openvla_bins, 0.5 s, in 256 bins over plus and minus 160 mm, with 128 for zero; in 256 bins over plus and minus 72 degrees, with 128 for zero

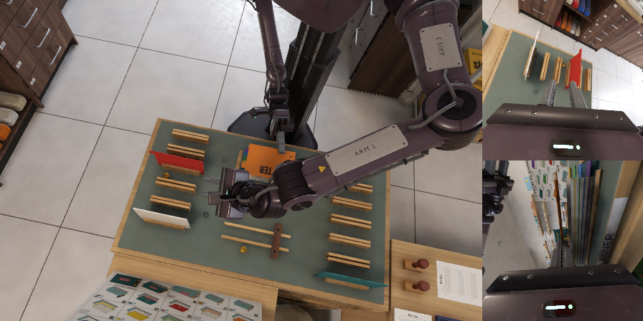R 128 -31 1041, 1 91 -41, -6 41 91, 0. L -82 67 813, -65 -7 76, 14 -99 3, 26. Base. Camera 988, 6 -40 -91

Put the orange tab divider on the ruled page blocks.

128 128 128 128 128 128 0 81 156 129 93 136 129 61 128 128 128
